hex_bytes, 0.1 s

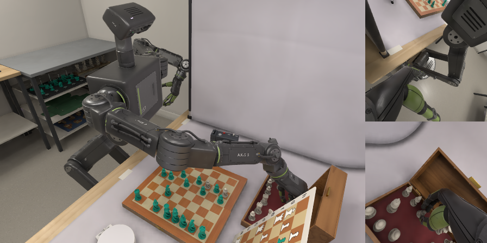R 354 663 513, 1 100 0, 94 -1 -34, 15, tips 15 32 125, 24 62 125, 6 61 126, -10 40 66, -21 39 60. L -133 598 1207, -87 48 10, -24 -60 76, 96, tips 15 12 123, 21 -106 124, 4 -106 125, -13 -107 122, -28 -104 102. Base. Camera 1453, -1 55 84, 100 1 0

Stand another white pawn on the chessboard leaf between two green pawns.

800800800800800800EEE80181F8008007D98008007D9800800800800800800800800800800800800800000800800800800800800800800800800800800800800800800800800
